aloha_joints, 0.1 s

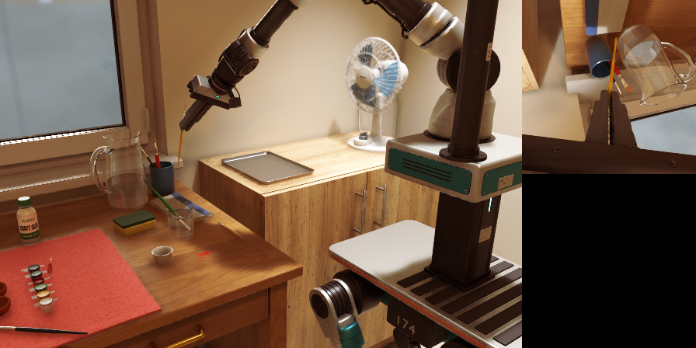R joints -49 44 -14 93 -70 1 -64, 605 433 982, 62 34 -71, -7 93 37, 3. Torso joints 234. Camera -649 985 1290, 80 -51 -32, -54 -84 -1
[-0.860, 0.762, -0.241, 1.631, -1.220, 0.010, -1.115, 0.03, 0.234]

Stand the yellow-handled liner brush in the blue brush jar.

[-0.905, 0.916, -0.428, 1.430, -1.281, -0.099, -1.218, 0.00, 0.234]
